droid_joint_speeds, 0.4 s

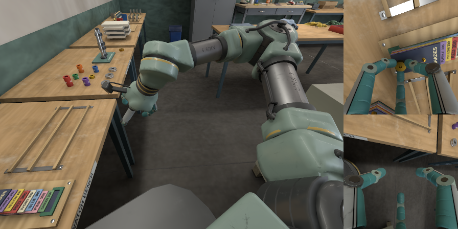R joints 113 46 -99 130 -126 81 -64, 485 -129 141, 50 24 -84, 60 -79 14, 72, tips 0 -44 146, 38 22 147, -38 22 146. L joints -50 134 38 102 -89 78 -87, 484 329 60, 0 0 -100, -24 -97 0, 20, tips 0 18 146, 16 -10 146, -15 -9 146. Torso joints 223. Base. Camera 96 -44 466, 63 -40 -67, -53 -85 0

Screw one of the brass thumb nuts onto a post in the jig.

[0.00, 0.00, 0.00, 0.00, 0.00, 0.00, 0.00, 0.49, 0.000, 0.000, 0.000, 0.000, 0.000, 0.000, 0.000, 0.000, 0.000, -0.01, 0.00, 0.01, 0.00, -0.01, 0.01, -1.98, 0.97, 0.000, -0.006, -0.002, -0.007, 0.006, -0.004, 0.007, 0.005, 0.000, 0.000, 0.000, 0.000, 0.000]
